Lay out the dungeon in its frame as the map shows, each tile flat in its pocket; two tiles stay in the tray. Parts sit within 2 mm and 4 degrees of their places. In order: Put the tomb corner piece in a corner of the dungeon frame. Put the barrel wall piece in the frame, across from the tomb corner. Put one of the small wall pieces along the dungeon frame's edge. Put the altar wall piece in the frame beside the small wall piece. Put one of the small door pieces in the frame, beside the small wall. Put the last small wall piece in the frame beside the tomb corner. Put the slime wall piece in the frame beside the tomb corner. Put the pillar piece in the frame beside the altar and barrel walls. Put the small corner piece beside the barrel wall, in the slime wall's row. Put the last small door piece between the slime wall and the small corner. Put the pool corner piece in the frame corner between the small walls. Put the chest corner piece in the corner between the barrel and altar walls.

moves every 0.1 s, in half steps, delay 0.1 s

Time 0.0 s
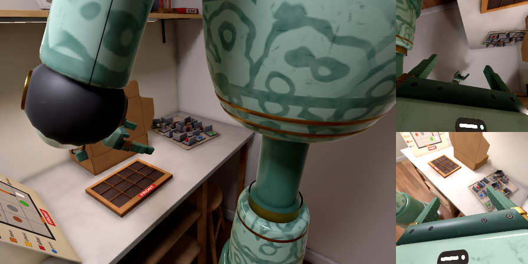C527 R556568482416553492475474593110e623515421 L459577390559558556445478580110e468520304

hold
R500500494
R501500484
R502498462
R503498438
R505498416
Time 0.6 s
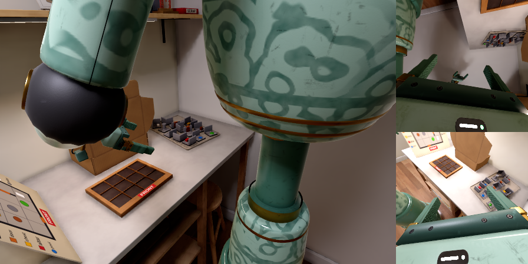C527 R557568477416554492475474593110e625515418 L459577390559558556445478580110e468520305

R505498404
R506498398e521494409
R504500396
R504500396
R504498396
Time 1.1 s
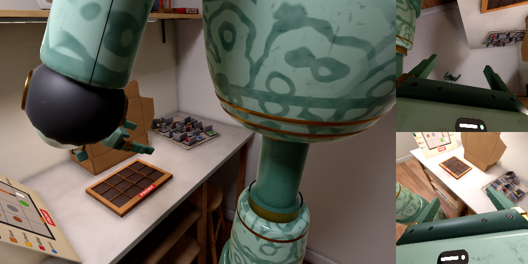C527 R558568448416554492475474593110e632512391 L459577390559558556445478580110e468521305

R506498396e503476408
R506500398e495474408
R504500398
R504500400
R503500408
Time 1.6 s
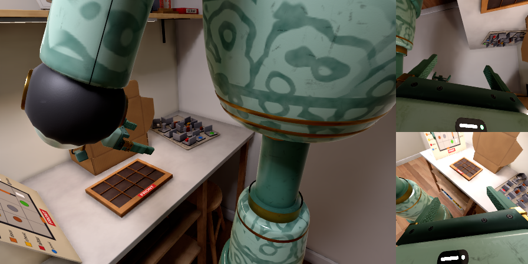C527 R559568424416554492475474593110e632506371 L459577390559558556445478580110e468520305

R504500422
R503498444
R502498466500500500500e488486469
R501500484
hold
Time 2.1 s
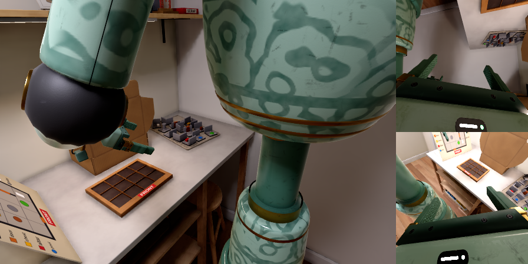C527 R560568408416554492475474593110e629499356 L459577390559558556445478580110e468520305

hold
hold
L500498500500500502500
L494496500502502508500
L486492499501506516500e510504501
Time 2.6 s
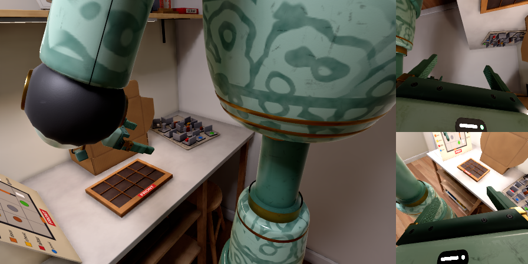C527 R560568408416554492475474593110e629499356 L459577390558559556445477580110e468520304

L472488498500508528500e520510505
L454484493500508540500e528512504
L431480482495506552500e532512502
L406476465489500561500e538512502
L383468439480492569500e542514500
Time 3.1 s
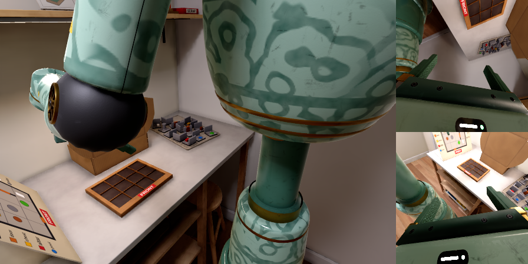C527 R560568408416554492475474593110e629499356 L447573387538577552461462584110e473523305

L365458406470482570500e546514501
L359446370460470570500e548512501
L367432332454460566500e550510499
L391422306451452557500e548510499
L423418293447448549500e546508499
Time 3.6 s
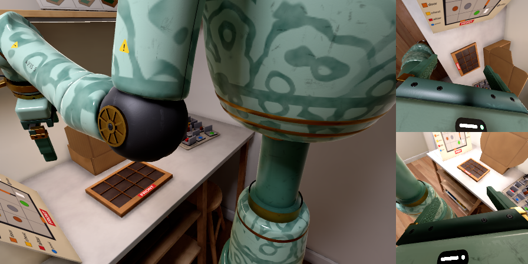C527 R560568408416554492475474593110e629499356 L414559355476594524463468587110e485526304

L457418303450448539500e540506500
L486424325456452530500e534504500
L504438362465460520500e526502499
L509456410477472513500e516500499
L507478454488486505500e508500500
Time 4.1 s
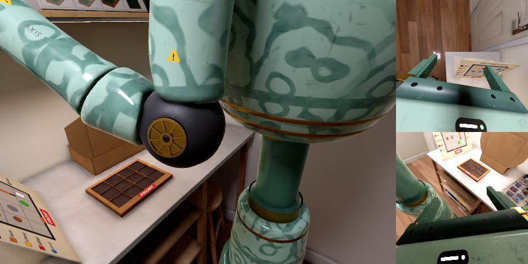C527 R560568408416554492475474593110e629499356 L407540311451584475436485575110e495527304

hold
hold
hold
hold
B501499497
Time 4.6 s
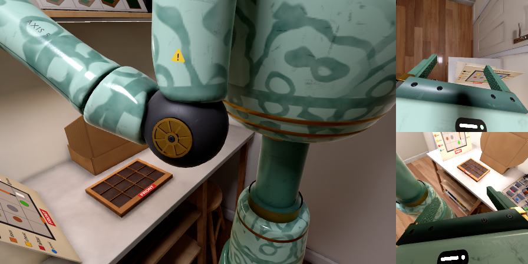C527 R560568408416554492475474593110e629499356 L408539308451582471433486573110e496527304

B503495489
B506489477
B509483464
B512478453
B514473442
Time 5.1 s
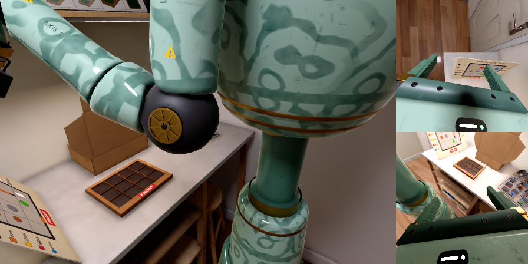C527 R565568412416554499482474595110e630499355 L406539324449582475439486578110e494527312

B516469434
B518465428
L502498500 B518464424
B519462421
B519462421
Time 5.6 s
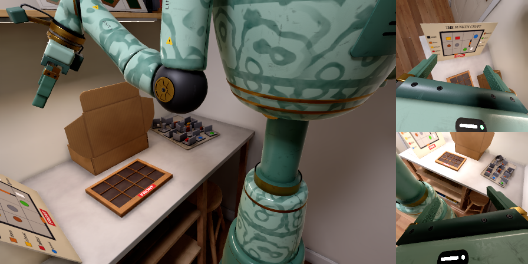C527 R587568424418554520507474596110e635499353 L411539379444582488461486591110e493527343

B518463423
B517465427
B516468432
B515472441
B513476449
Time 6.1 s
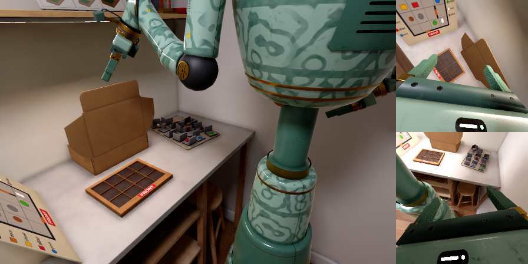C527 R612568429426554541532474591110e640499348 L431539433443582503486487598110e500527377

B510481460
B507488473
B504493485
B503497494
B505498495
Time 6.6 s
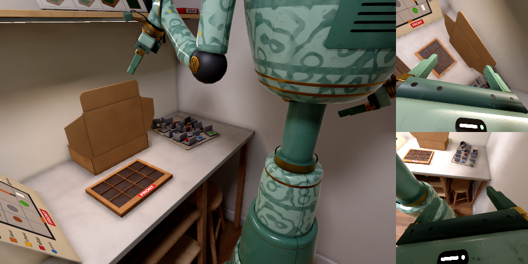C527 R623568430431554549542474587110e641499345 L443539454444582510497486599110e507527393

B511497492
B518494486
B524492481
B529490477
B532488474
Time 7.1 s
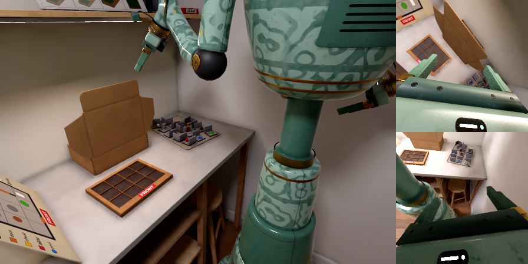C527 R627568437434554553547474585110e641499352 L449539471444582513503486599110e509527407

B535487472
B537487470
B539487469
B538486470
B536487471
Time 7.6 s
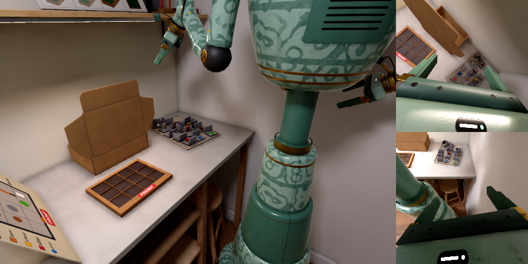C527 R636568450440554559555474580110e641499362 L462539501446582518513486598110e515527429

B534488472
B530489475
B526490479
B521493484
B515495488
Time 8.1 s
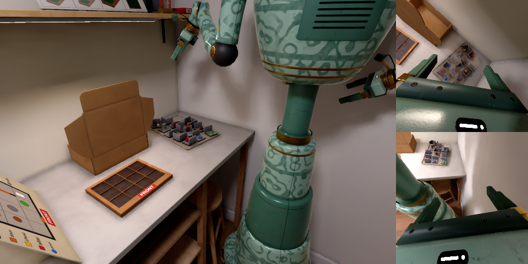C527 R647568461445554564562474574110e644499375 L478539529448582523522487597110e525527454

B509497493
hold
hold
hold
hold
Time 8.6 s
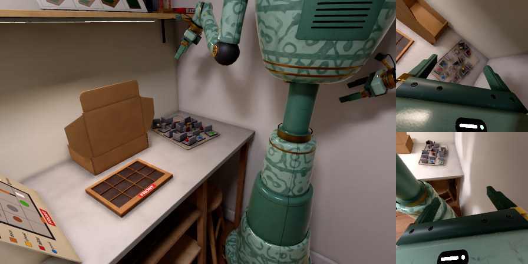C527 R648568462446554565563474573110e644499377 L480539532448582524523486596110e526527457

hold
hold
R500502500 L500502500
R500508498e518504493 L500508498e500508500
R500516498e533508488 L500516498e500518500
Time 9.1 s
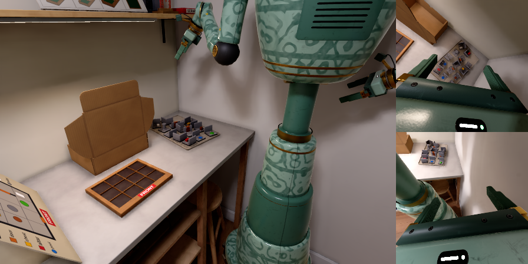C527 R648569463446554565563474573110e645499376 L480540532448582524523486596110e526528457

R500522500e535514488 L500522500e500526502
R500528502e529522490 L500528502e500532502
R500536500e527528491 L500536500e502538502
R500542498e528534494 L500544500e500542500
R500548498e528538496 L500548500e498542496
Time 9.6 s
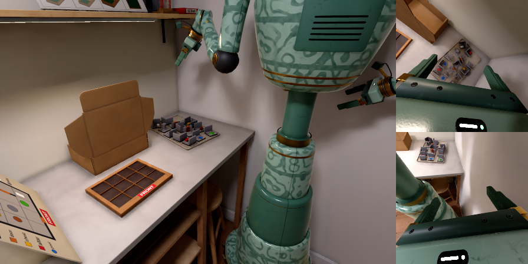C527 R648577463446554565563474573110e652504374 L480547532448582524523486596110e526534457

R500552500e524542499 L500552500e498542494
R500548500e520540499 L500548500e498542496
R500544500e518538497 L500544500e500542498
R500544500e516538499 L500544500e500542498
R500540500e514536499 L500540500e500542500
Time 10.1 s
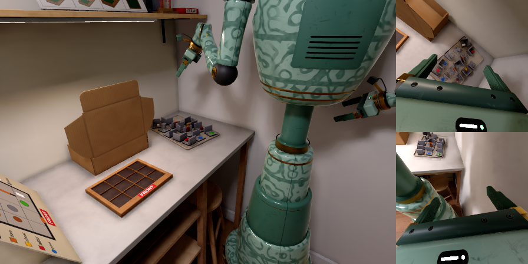C527 R648589463446554565563474573110e658514373 L480560532448582524523486596110e526545456

R500540500e514538499 L500540500e500542500
R500542500e514538499 L500542500e500542500
R500540500e512538499 L500540500e502542500
R500542498e512538499 L500542500e500542500
R500540498e512538499 L500540500e500542500
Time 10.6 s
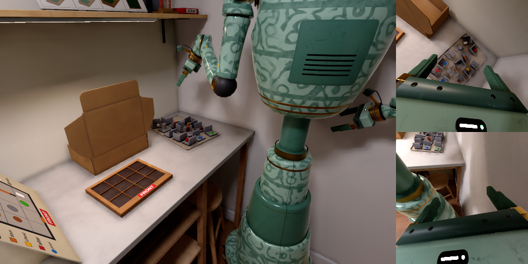C527 R648602463446554565563474573110e662526373 L480572532448582524523486596110e526559456

R500542500e512538501 L500540500e500542502
R500540500e512538501 L500540500e502542502
R500540500e510538501 L500540500e502542502
R500542500e510538501 L500544500e500542498
R500542500e510538503 L500542500e500542500
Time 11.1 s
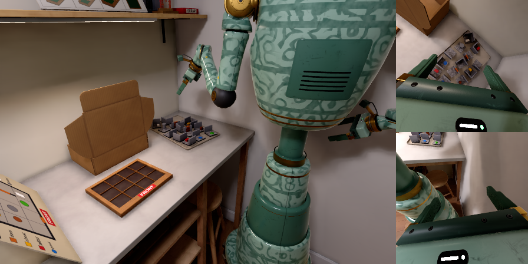C527 R648613463446554565563474573110e665536373 L480583533448582524523486596110e526570456

R500542500e510538501 L500542498e500542500
R500540500e510538501 L500540500e500542502
R500544500e510538503 L500544500e500542500
R500542500e510538503 L500542500e500542500
R500540500e510536503 L500540498e502542502
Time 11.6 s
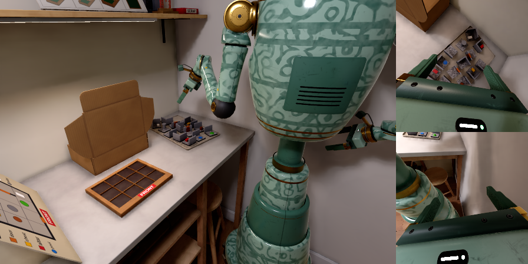C527 R648623463446554565563474573110e667544374 L480593532448582524523486596110e526579456

R500540498e508536502 L500540500e500542502
R500540498e508536502 L500540500e500542502
R500542500e508538502 L500542500e500542502
R500542502e508538504 L500542500e502544502
R500544500e510540505 L500544500e500544500
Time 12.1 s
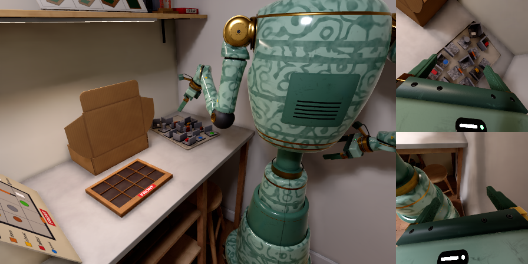C527 R648635462446554565563474573110e670556374 L480606532448582524523486596110e526592456

R500546500e510540505 L500546500e500544500
R500544500498500500500e508538504 L500546500e500544500
R500542500e508538504 L500544500e502544502
R500542500e508536504 L500542500e502544502
R500544500e508538506 L500544500e500544500
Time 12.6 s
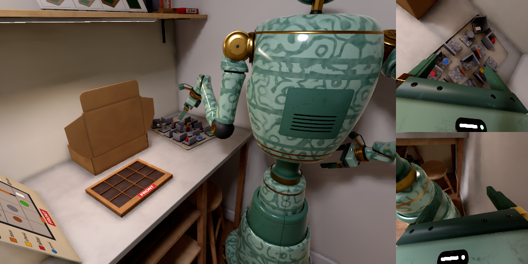C527 R648647462446554565563475573110e672566376 L480617532448582524523486596110e526604456

R500544500e508538506 L502544500e500542500
R500542500e510536507 L500540500e502542502
R500536500e510532505 L500534500e502542506
R500528500e510526503 L500528500e504542508
R500520500e510518503 L500520500e502530506
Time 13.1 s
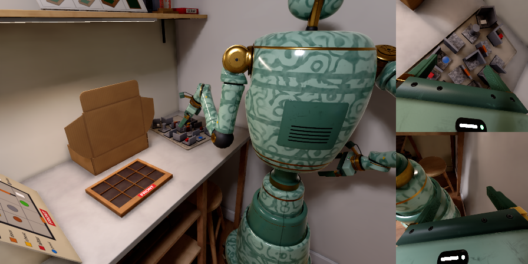C527 R648656462446554565563475574110e674574377 L480627532448582524523486596110e527613457

R500512500e510510503 L500512500e502516502
R500506498502500500500e506504502 Le500504500
hold
hold
hold
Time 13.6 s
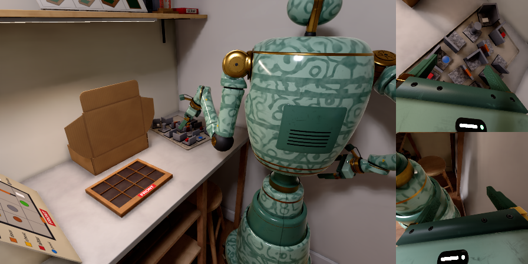C527 R648658462446554565563474573110e676576377 L480629532448582524523486596110e527617457

L492502506498496498460
L481502515498492496460
L462502534496488496460
L441504549494482494460e475496589
L426504562494480492460e460486604
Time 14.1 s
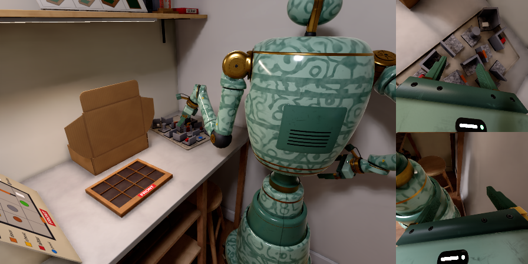C527 R648658462446554565563474573110e676576377 L474629537449584519516488598056e526618465

L418504570492478492476e450474607
L416504573492478494500e442464603
L414504573494478496500
L414508573494478496500
L418510570494478498500
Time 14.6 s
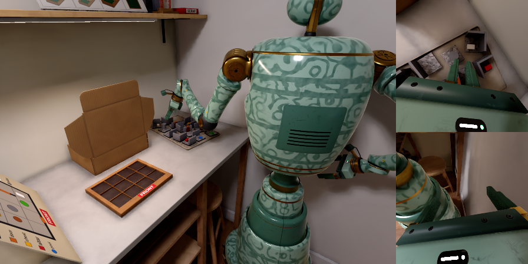C527 R648658463446554565563474573110e676576377 L450631558453589501493495600017e510607497

R500500500 L426510562494478498500
L441508549494480498500
L460506532496486500500
L477504517498492500500
L490502507500496500500
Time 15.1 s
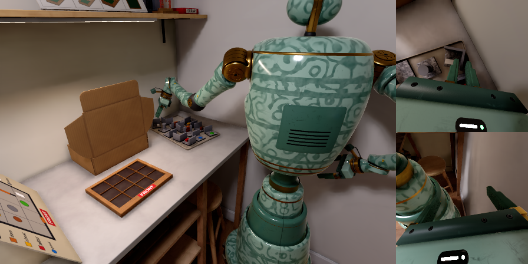C527 R648658463446554565563474573110e676576377 L437634569456589489478501597017e500591513

L496498502
hold
hold
hold
L500506498502500502500
L500512496
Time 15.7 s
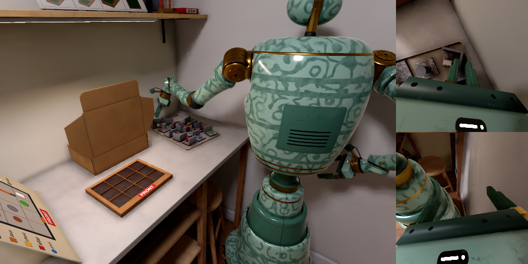C527 R648658463446554565563474573110e676576377 L437634569456589489477500597017e500590514

L500524494
L500530496502498500500
L500532498
L500526500
L500518498
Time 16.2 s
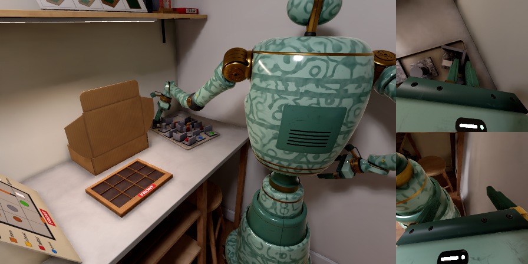C527 R648658463446554565563474573110e676576377 L437640568456589490476499597017e500592512

L500510500
hold
hold
hold
L500498500500500500484
hold
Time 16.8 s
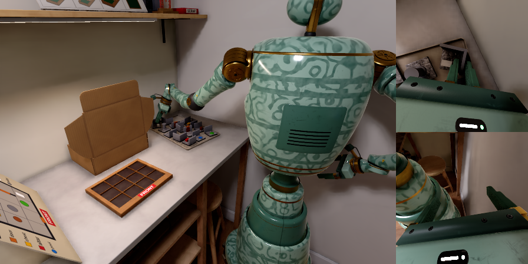C527 R648658463446554565563474573110e676576377 L437643568455589490476499597017e499592512

hold
hold
L500500498
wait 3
L500490500
L500478500e496500496
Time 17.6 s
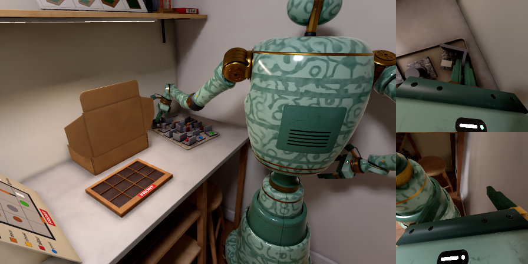C527 R648658463446554565563474573110e676576377 L437642568456589490476499597006e499592512

L500458500e496500498
L500440500e500498502
L502436498500502500500e506498504
L504442494500506500500
L513460485500518500500
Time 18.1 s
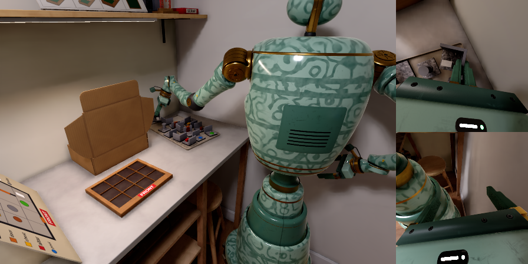C527 R648658463446554565563474573110e676576377 L437630568455589491478498597006e499592512

L522478473498528500500
L530492460498532500500
L537498450498536500500
L541500444498538500500
L541500444498538500500e518544425
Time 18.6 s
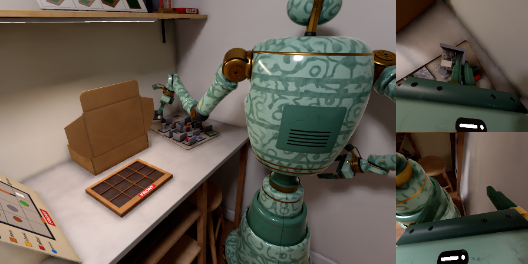C527 R648658463446554565563474573110e676576377 L445625557454589505508498600006e505605497

L541502444498538498500
L539502444500538498500
L539502446500538498500
L539502446498538500500
L537502444498538500500
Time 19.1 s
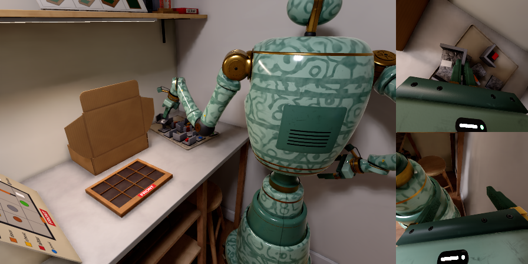C527 R648658463446554565563474573110e676576377 L455625543459589520542499591006e510613477

L535500444498538498500e507508418
L533500444500538498500
L533502444500538498500
L529502444500538498500
L527502443498538500500
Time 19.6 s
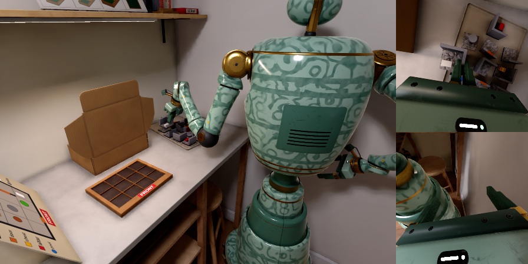C527 R648658462446554565563474573110e676576377 L463625530467589532568499574006e512614460

L525500441500538500500
L525500441500538500500
L521500441500538498500
L519500441498538498500e518478433
L517500439500538500500
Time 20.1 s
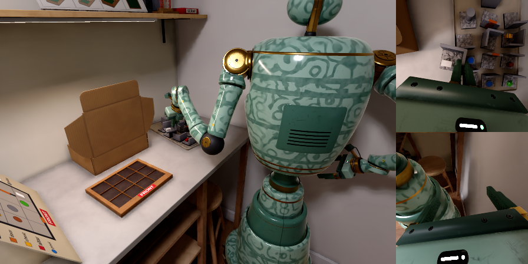C527 R648658463446554565563474573110e676576377 L470625513481589542591499542006e516608435

L515500441500536500500
L511498439500538500500
L509498438500538500500e515472451
L507500438500538500500e516474457
L505500438498538500500e512472459
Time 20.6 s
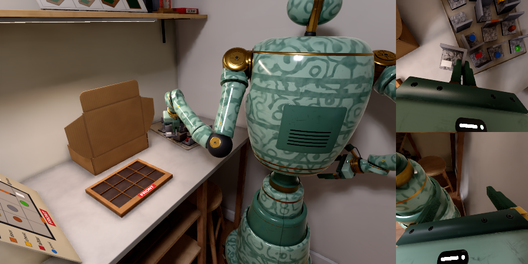C527 R648659462446554565563474573110e676576377 L473625498495589546599500513006e520602422

L501500438498538500500e506470462
L500500434500538500500
L498500436500538500500
L496500436500538500500
L492500435500538500500e493472476
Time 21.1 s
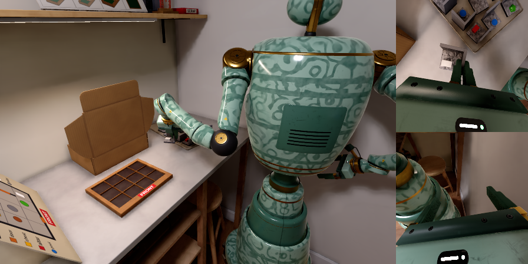C527 R648658462446554565563474573110e676576377 L473625481510589545598500478006e522594412

L490500433500538500500e493474480
L488498431498538500500e489472479
L488498433498534500500
L486498433500528500500
L482500435500522500500
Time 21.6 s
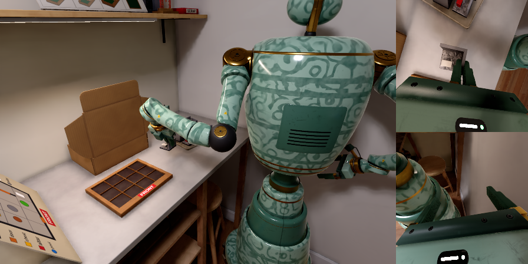C527 R648658462446554565563474573110e676576377 L470625464524589539585500447006e520586406

L480500435
L478500433e501486490
L478500435e502492494
L476500435
L474504434
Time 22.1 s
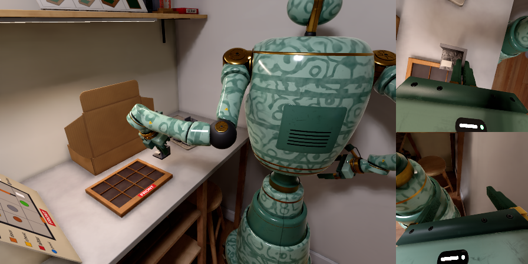C527 R648658462446554565563474573110e676576377 L464625444527589537581500442006e519581403

L475508439
L479510447
L482508457
L488504471
L493502484
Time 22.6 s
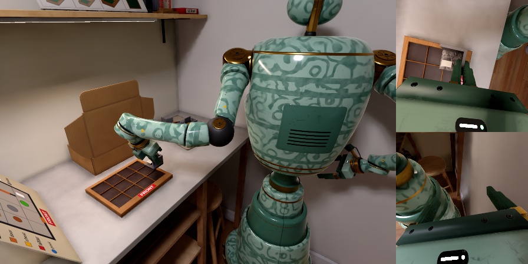C527 R648658462446554565563474573110e676576377 L459627432527589537581500442006e516578402

Le498506504
L500500498
hold
L500500500500502500500
hold
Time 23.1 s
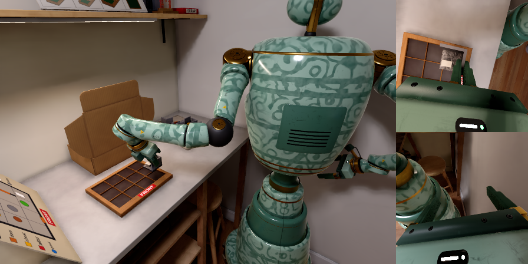C527 R648658462446554565563474573110e676576377 L458627431527589537581500441006e516579403

L500500500500500500500
hold
hold
L506502506
L509510511
L509522511502500498500
